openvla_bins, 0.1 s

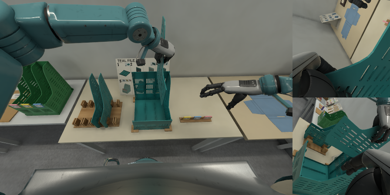R 298 15 419, -15 51 84, -88 -47 13, 96, tips 15 -12 123, 21 106 124, 4 106 125. L 70 -172 464, -6 12 99, -99 11 -7, 0, tips 15 -40 125, 22 -52 126, 4 -54 125. Base. Camera 682, 0 -60 -80

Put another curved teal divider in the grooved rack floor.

128 128 128 128 128 128 255 128 128 128 128 128 128 128 128 128 128 132 134 128 128 128 0 128 128 128 128 128 128 128 128 128 128 128 128
